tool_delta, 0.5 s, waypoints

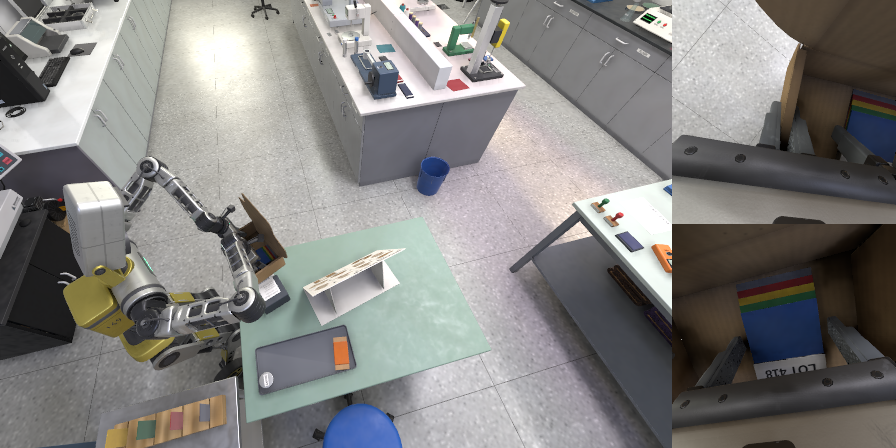R -349 1106 560, 21 96 18, 65 0 -76, 101. L -430 1084 675, 37 88 29, 65 -2 -76, 9. Base. Camera 1241, -1 83 55, 100 1 0

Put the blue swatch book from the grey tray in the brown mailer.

R511500448500500500500 L500500500499500500491 B500500500
